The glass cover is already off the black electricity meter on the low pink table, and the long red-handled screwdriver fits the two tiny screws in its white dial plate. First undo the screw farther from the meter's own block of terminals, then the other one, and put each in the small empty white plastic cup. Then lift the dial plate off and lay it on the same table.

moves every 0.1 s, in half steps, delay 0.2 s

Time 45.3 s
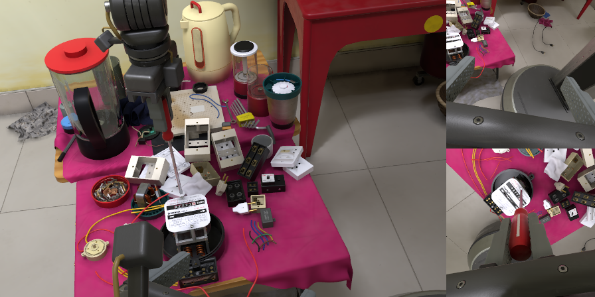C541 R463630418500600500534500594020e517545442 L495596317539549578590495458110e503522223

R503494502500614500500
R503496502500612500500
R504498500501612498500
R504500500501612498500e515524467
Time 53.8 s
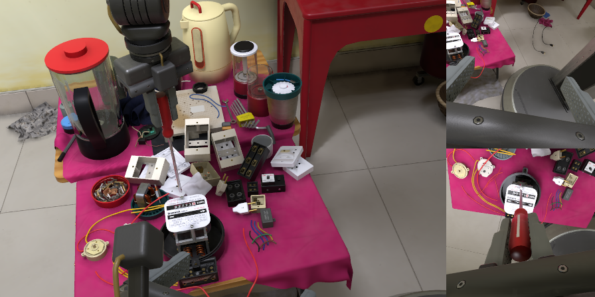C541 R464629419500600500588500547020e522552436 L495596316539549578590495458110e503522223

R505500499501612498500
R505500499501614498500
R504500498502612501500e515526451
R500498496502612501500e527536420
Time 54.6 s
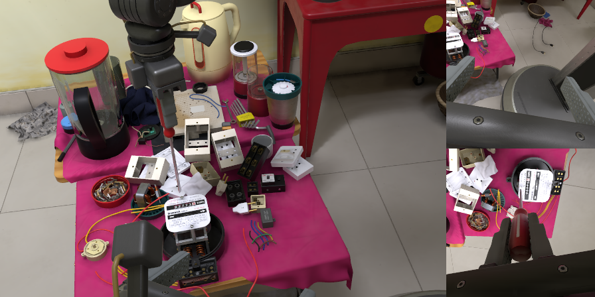C541 R465629418500600499536499407020e530563414 L495596317539549578590495458110e503522223

R498500496500612500500
R496500495500612500500
R496498495502612501500
R498498496502612501500
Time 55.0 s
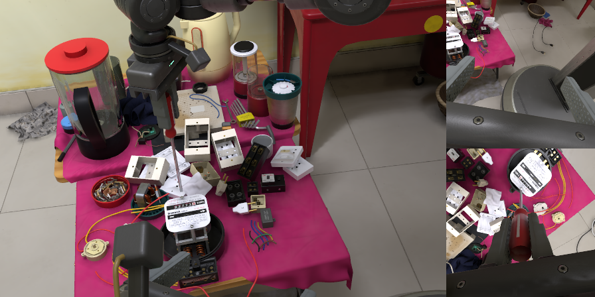C541 R465629418500600499453500412020e536567405 L495596317539549578590495458110e503522223

R495498497500614500500
R496500500500612500500
R495500501502612501500
R495500501502612501500
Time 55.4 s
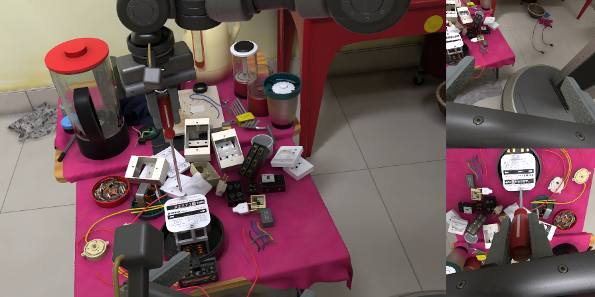C541 R465629417500600499403500476020e539568402 L495596316539549578590495458110e503522223

R496498502500612500500
R496498502500614500500
R498500503500612500500
R498500503500610500500
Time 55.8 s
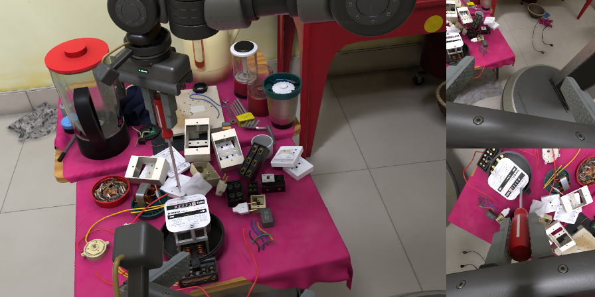C541 R463629417500600500418500557020e539568401 L495596316539549578590495458110e503522223

R498498503501600498500e495500501
R498498503501586498500
R501500505500562500500
R501500503500538500500
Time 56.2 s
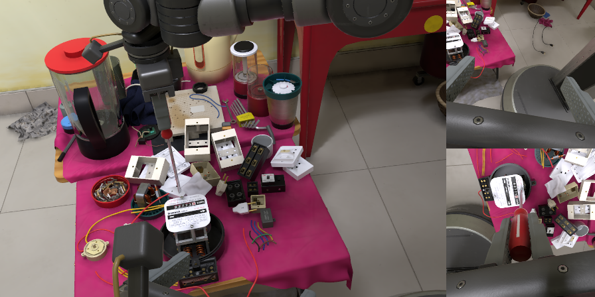C541 R463629418500600500483500599020e538567400 L495596316539549578590495458110e503522223

R500500500502518501500
hold
R500498500500500500500
hold
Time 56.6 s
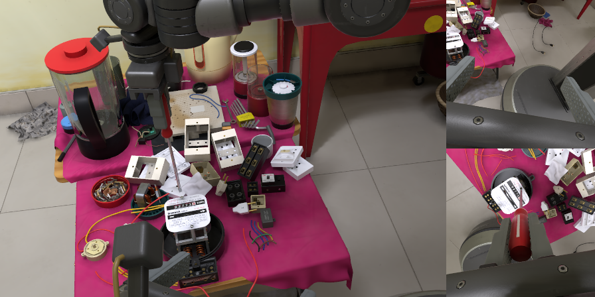C541 R463629418500600500517500599020e537567400 L495596316539549578590495458110e503522223

R502500501
R503508499e494498494
R503514499500498500500
R500512500
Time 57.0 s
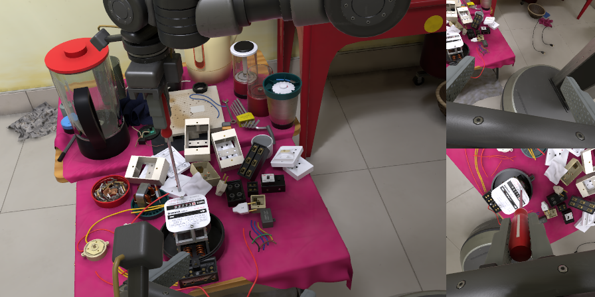C541 R463629418500600500517500599020e537567400 L495596316539549578590495458110e503522223

R500510500
R500508500
R500508500
hold
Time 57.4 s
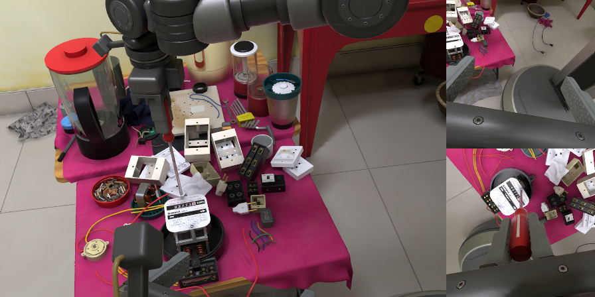C541 R463631418500600500516500599020e536567399 L495596316539549578590495458110e503522223

hold
hold
hold
hold
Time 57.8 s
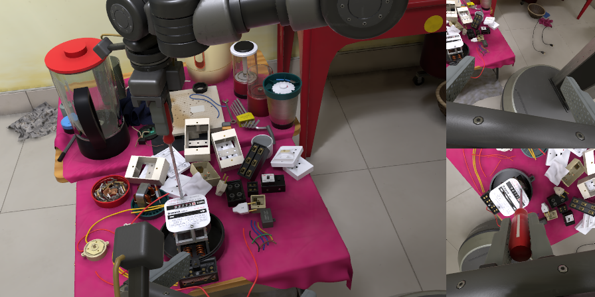C541 R463632418500600500516500599020e536567398 L495596316539549578590495458110e503522223

hold
R501498498
R501494498
hold
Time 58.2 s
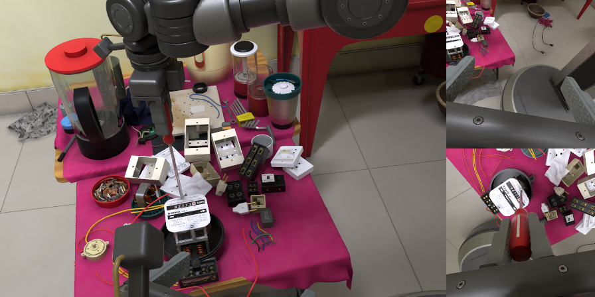C541 R463632418500600500516500599020e536567399 L495596316539549578590495458110e503522223

R502500501
R502504501
R500506500
hold
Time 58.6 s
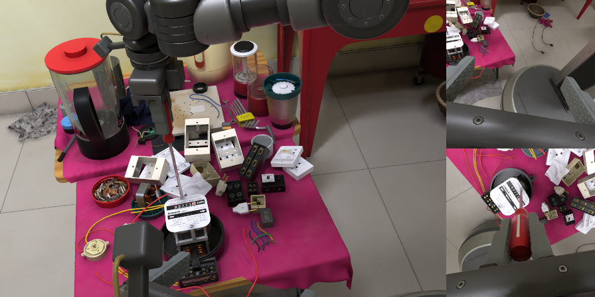C541 R463632418500600500516500599020e536567399 L495596316539549578590495458110e503522223

hold
hold
R500498500
R498494499
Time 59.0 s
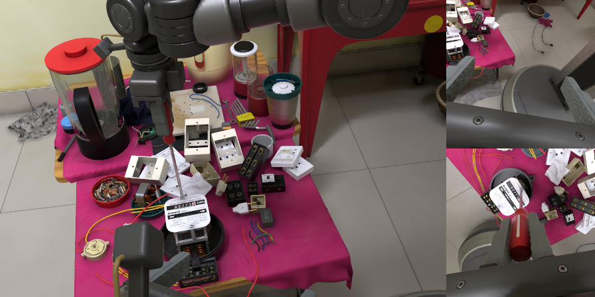C541 R463632418500600500516500599020e536567398 L495596316539549578590495458110e503522223

hold
R499500502
R499504502
R500506500
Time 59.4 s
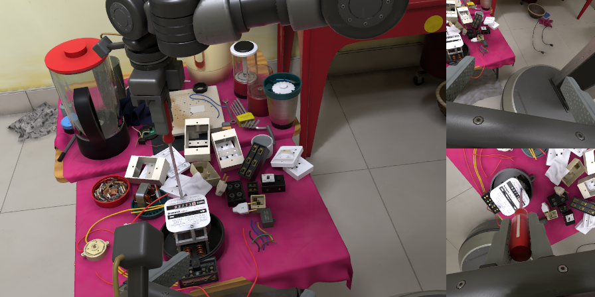C541 R463632418500600500516500599020e536567399 L495596316539549578590495458110e503522223

hold
hold
hold
hold
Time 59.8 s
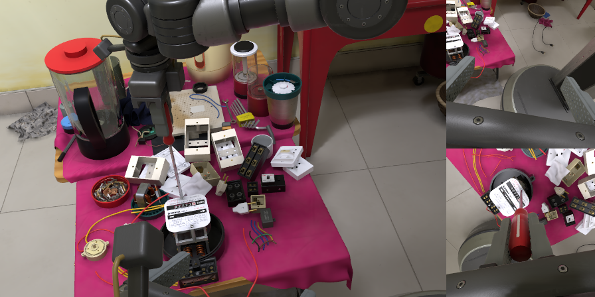C541 R463633418500600500516500599020e536567398 L495596316539549578590495458110e503522223

hold
hold
R501500498500452500500
R500500496500402500500
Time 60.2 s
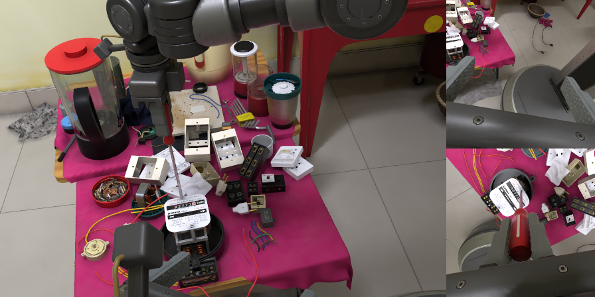C541 R463633418500600500516500599020e536567398 L495596316539549578590495458110e503522223

R502500497500382500500
R504500498500382500500
R504500498500382500500
R504500498500384500500
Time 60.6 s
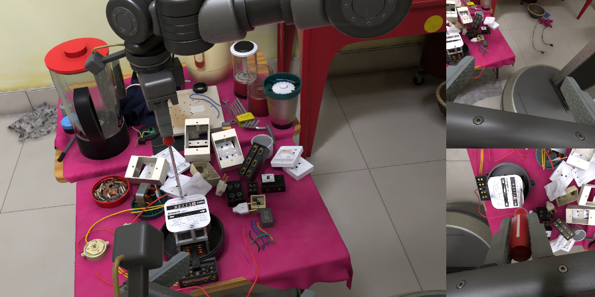C541 R463633418500600500460500592020e538567400 L495596316539549578590495458110e503522223

R504500498500384500500
R505500499500382500500
R504500500500382500500
R504500500500382500500e492496521
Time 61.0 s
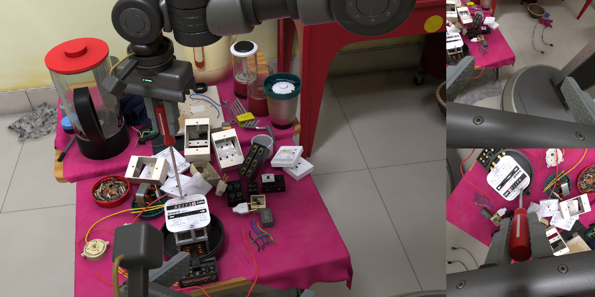C541 R464633417500600500404500527020e540568402 L495596316539549578590495458110e503522223

R503500502500382500500
R502500504500384500500
R502500504501384498500
R502500504501382498500
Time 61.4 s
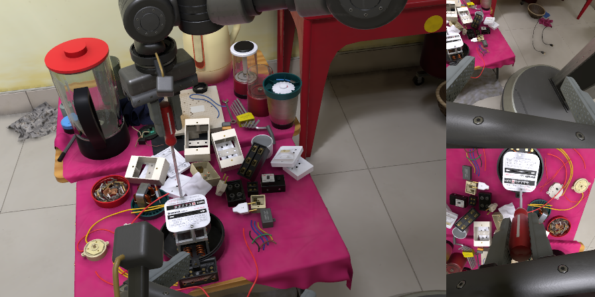C541 R465633417499600500418499443020e539567406 L495596316539549578590495458110e503522223

R501500505500382500500
R500500504500384500500
R500500504500382500500e471478557
R498500503500382500500
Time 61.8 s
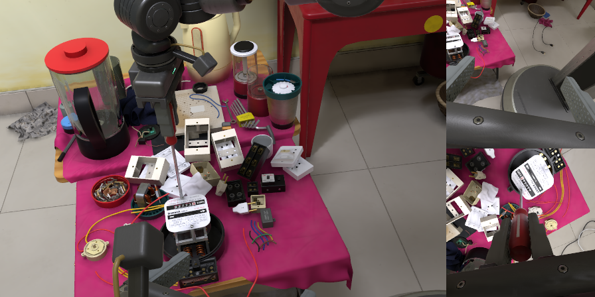C541 R465633418500600500491500400020e535565412 L495596316539549578590495458110e503522223

R497500505501382498500
R496500502500384500500
R496500502500384500500
R496500502500382500500
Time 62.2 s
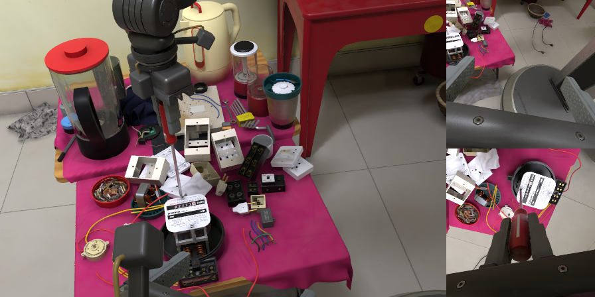C541 R465633419500600500572500431020e529560425 L495596316539549578590495458110e503522223

R496500502500382500500e479474534
R496500500500384500500
R497500498500382500500
R497500498500382500500
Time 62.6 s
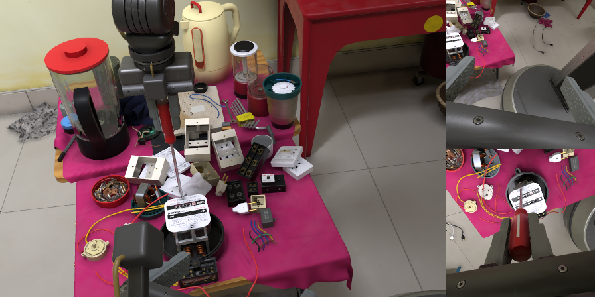C541 R464633419500600500599500511020e524554434 L495596316539549578590495458110e503522223

R498500496500384500500
R498500496500390500500e482482515
R498500496500414500500
R499500497500444500500
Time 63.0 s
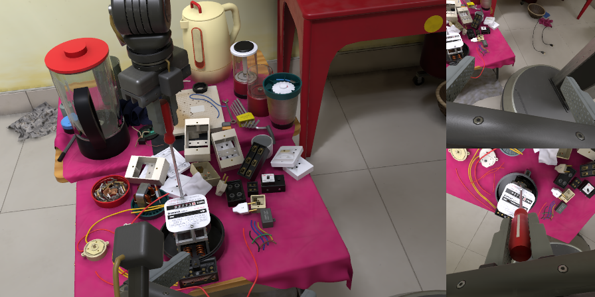C541 R463633419500600500555500584020e520548440 L495596316539549578590495458110e503522223

R498500499500472500500
R500498500
R500492500
R500486500500508500500
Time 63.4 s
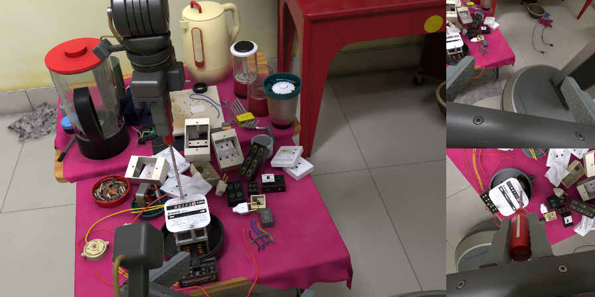C541 R463633418500600500512500599020e517546442 L495596316539549578590495458110e503522223

R500486500500548500500
R501490503500590500500
R502492504500608500500
R502492504500610500500e517522480
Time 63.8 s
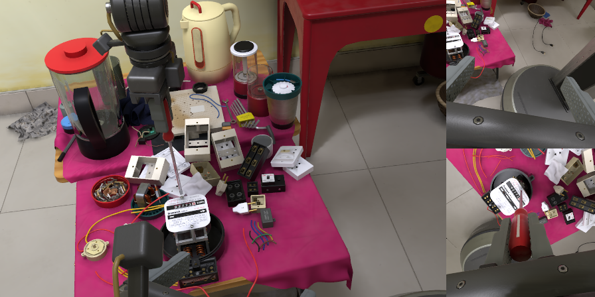C541 R463630418500600500526500597020e518546442 L495596316539549578590495458110e503522223

R505494503500612500500e518526474
R505496503500614500500
R504498500500614500500
R504500498500612500500
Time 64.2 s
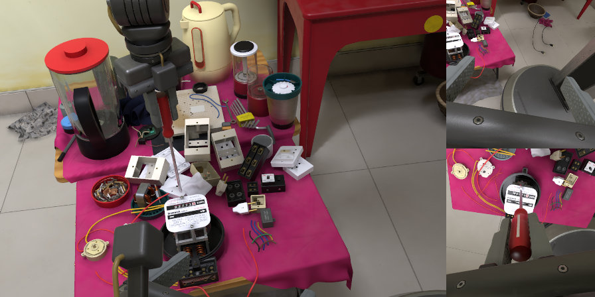C541 R464629419500600500588500547020e522551438 L495596316539549578590495458110e503522223

R505500499501614498500
R504500498501612498500e513524459
R504500498500612500500
R505500496500614500500
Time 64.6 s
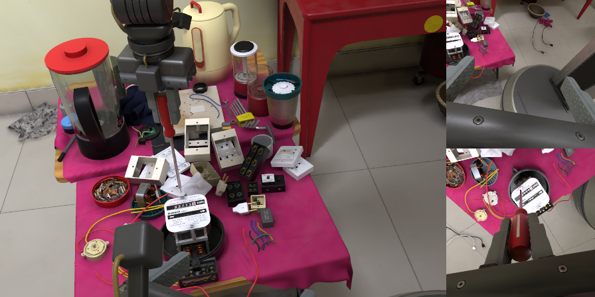C541 R465629419500600500593500465020e525555432 L495596317539549578590495458110e503522223

R499498495502614501500e523532427
R499500495502614501500e534540401
R505500496500612500500
R504498498500612500500
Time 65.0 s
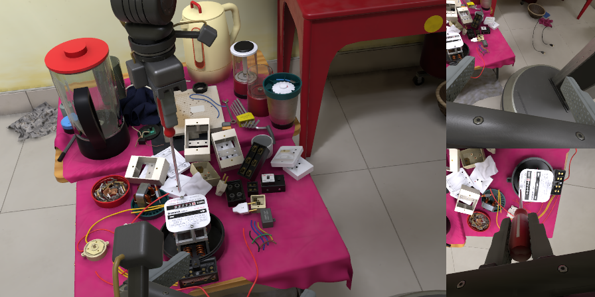C541 R465629418500600500535500406020e528561420 L495596317539549578590495458110e503522223

R499498497502612501500
R498500496502612501500
R496500495502612501500
R495498497500612500500
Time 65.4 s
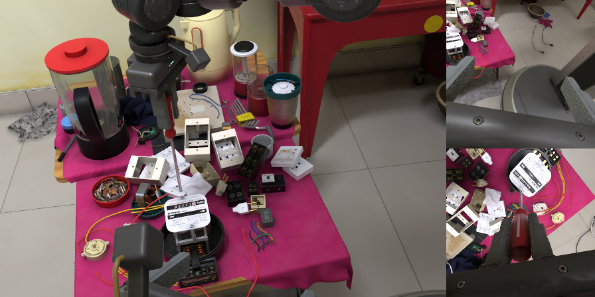C541 R465629418500600500453500412020e535566407 L495596316539549578590495458110e503522223

R497498498500614500500
R494498499502612501500
R496500500502610501500
R496500502500610500500
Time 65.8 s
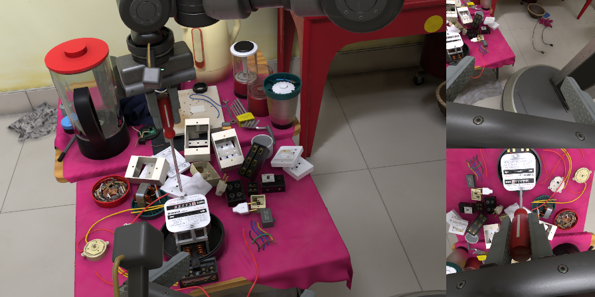C541 R465629417500600499403500477020e538568403 L495596316539549578590495458110e503522223

R496500502500612500500
R496498502502612501500
R498498503502612501500
R500498504500608500500
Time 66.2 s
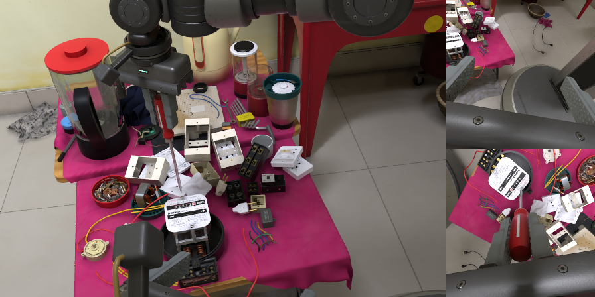C541 R464629417500600499418501557020e539568401 L495596316539549578590495458110e503522223

R498500503500600500500
R498500503500586500500
R501498503501560498500
R501498503501538498500
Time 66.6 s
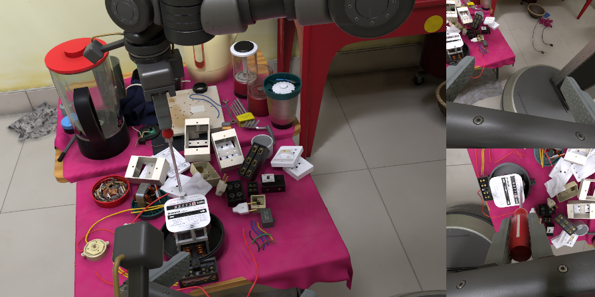C541 R463629418500600500484500599020e538568400 L495596316539549578590495458110e503522223

R499500502500518500500
R500500500
hold
hold
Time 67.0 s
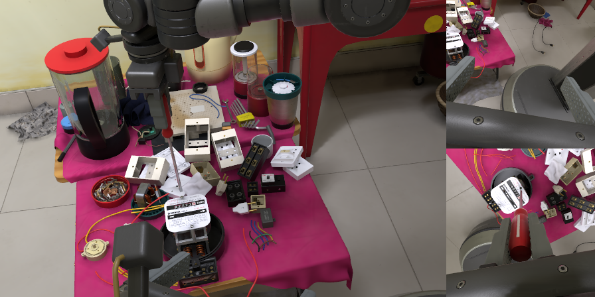C541 R463629418500600500517500599020e537567400 L495596316539549578590495458110e503522223

R500506500500496500500
R500512500500494500500
R500512500500494500500
R500510500
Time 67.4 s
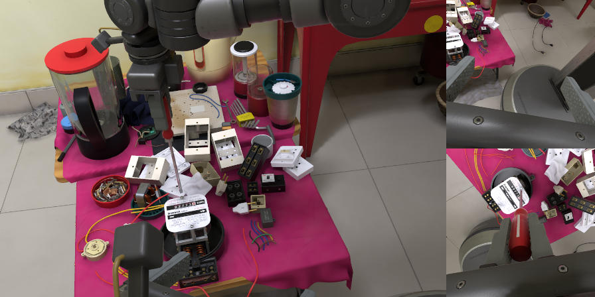C541 R463630418500600500515500599020e537567400 L495596316539549578590495458110e503522223

R500510500
R500508500
R500504500
hold
